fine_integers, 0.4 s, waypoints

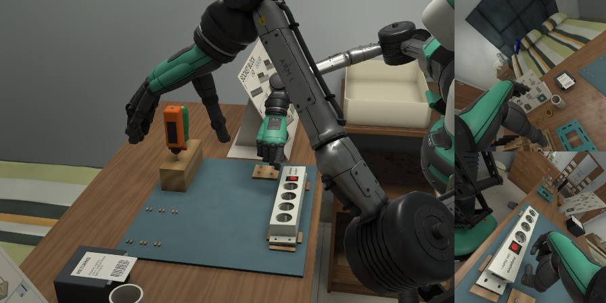R 431 -312 81, -2 1 -100, 3 100 1, 11, tips 17 28 106, 18 65 107, 6 43 74, -10 40 66, -21 39 60. L 496 299 462, 0 -1 -100, -100 0 0, 96, tips 15 12 123, 21 -106 124, 4 -106 125, -13 -107 122, -28 -104 102. Base. Camera 286 948 775, 20 -87 -45, -98 -20 -3
43117,-31232,8081,-442,-31222,-191,1133,1694,2773,10609,1802,6483,10746,607,4328,7417,-1003,4045,6603,-2139,3939,5979,49646,29898,46212,22220,-22201,116,9600,1506,1198,12309,2107,-10568,12422,400,-10623,12529,-1252,-10687,12155,-2814,-10439,10221,0,0,0

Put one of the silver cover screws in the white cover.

44663,-34476,7130,-9212,-29978,-143,807,1693,3028,10562,1782,6155,10707,609,4345,7156,-999,4017,6354,-2057,3914,5738,49628,29899,46207,22223,-22205,113,9600,1506,1198,12309,2107,-10568,12422,400,-10623,12529,-1252,-10687,12155,-2814,-10439,10221,1,5,0
